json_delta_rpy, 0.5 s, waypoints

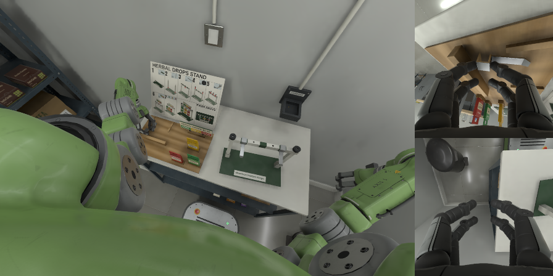R 400 -464 150, 0 0 -100, 0 100 0, 25, tips 18 -20 147, 18 20 147, -18 21 147, -18 -20 146. L 423 495 39, -33 -35 -88, 91 -36 -20, 22, tips 19 19 147, 18 -19 147, -18 -17 146, -18 17 146. Base. Head 19 61. Camera 96 23 783, 46 16 -87, 33 -94 0

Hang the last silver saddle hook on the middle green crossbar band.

{"right": {"position": {"x": 0.3, "y": 0.0, "z": -0.1}, "grip": 0.20, "thumb": {"thumb_x": 0.0, "thumb_y": 0.6, "thumb_z": -0.7}, "index": {"index_x": 0.0, "index_y": 0.3, "index_z": 0.1}, "middle": {"middle_x": 0.0, "middle_y": 0.3, "middle_z": 0.1}, "ring": {"ring_x": 0.0, "ring_y": -0.3, "ring_z": 0.1}}, "left": {"position": {"x": 0.8, "y": -0.4, "z": -0.2}, "rotation": {"roll": 0.1, "pitch": 0.0, "yaw": 0.0}, "grip": 0.19, "thumb": {"thumb_x": 0.0, "thumb_y": 1.7, "thumb_z": -0.8}, "index": {"index_x": 0.0, "index_y": -1.5, "index_z": -0.8}, "middle": {"middle_x": 0.0, "middle_y": 9.0, "middle_z": 0.1}, "ring": {"ring_x": 0.0, "ring_y": -9.0, "ring_z": 0.1}}, "base": {"forward": -0.1, "left": -0.1, "turn_left": 0.0}}
